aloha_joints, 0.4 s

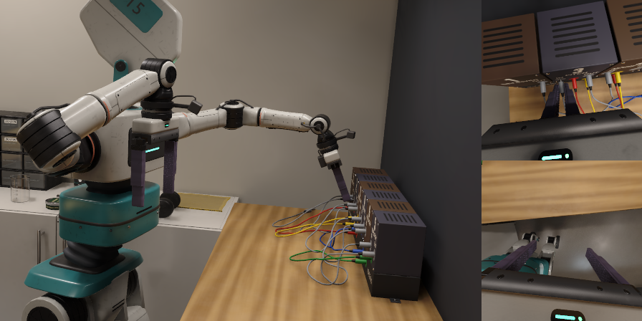R joints 113 57 -71 129 -54 110 -100, 278 -221 244, 0 0 -100, 0 -100 0, 128. L joints 110 69 -114 67 -86 65 -169, 572 589 107, 40 10 -91, 24 -97 0, 12. Torso joints 387. Base. Camera 848 -1320 552, -32 93 -18, 94 33 6
[1.926, 1.204, -1.991, 1.164, -1.499, 1.127, -2.951, 0.10, 1.975, 1.001, -1.244, 2.250, -0.950, 1.918, -1.743, 1.00, 0.387, 0.000, 0.000, 0.000]

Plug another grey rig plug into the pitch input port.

[1.879, 1.132, -1.976, 1.043, -1.459, 1.096, -3.000, 0.00, 1.971, 0.993, -1.249, 2.240, -0.957, 1.918, -1.746, 1.00, 0.387, 0.000, 0.000, 0.000]
